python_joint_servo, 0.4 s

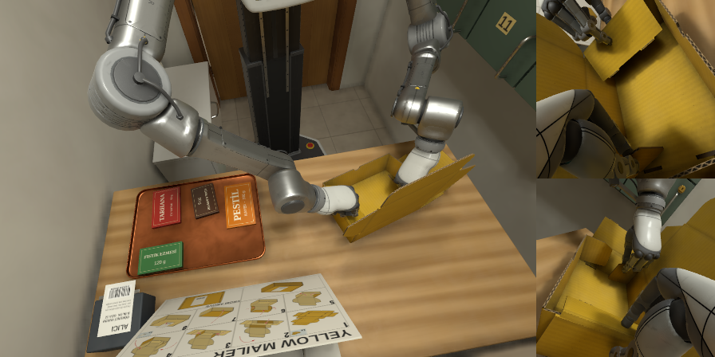R joints 66 40 -112 93 62 4 5, 566 -36 78, 4 21 -98, 17 96 22, 14, tips 15 31 134, 16 74 136, 7 47 81, -11 44 71. L joints 17 29 -40 102 25 -65 -25, 574 180 62, 21 32 -93, -43 88 21, 0, tips 17 -42 133, 18 -55 135, 7 -48 68, -11 -47 60. Torso joints 866. Base. Camera 807 -281 751, -52 11 -85, 32 94 -7
right.servo_j([1.157, 0.693, -1.950, 1.626, 1.079, 0.068, 0.080])
right.gripper.move(0.014)
right.move_thumb(0.015, 0.031, 0.134)
right.move_index(0.016, 0.074, 0.136)
right.move_middle(0.007, 0.047, 0.081)
right.move_ring(-0.011, 0.044, 0.071)
left.servo_j([0.294, 0.499, -0.704, 1.776, 0.445, -1.134, -0.433])
left.gripper.move(0.000)
left.move_thumb(0.017, -0.042, 0.133)
left.move_index(0.018, -0.055, 0.135)
left.move_middle(0.007, -0.048, 0.068)
left.move_ring(-0.011, -0.047, 0.060)
torso.move(0.866)
base.move(0.000, 0.000, 0.000)

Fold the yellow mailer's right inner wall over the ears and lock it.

right.servo_j([1.356, 0.519, -2.169, 1.571, 1.178, -0.065, 0.185])
right.gripper.move(0.012)
right.move_index(0.016, 0.069, 0.135)
left.servo_j([0.297, 0.497, -0.704, 1.764, 0.447, -1.128, -0.437])
left.move_thumb(0.020, -0.077, 0.114)
left.move_index(0.024, -0.027, 0.120)
left.move_ring(-0.012, -0.047, 0.060)
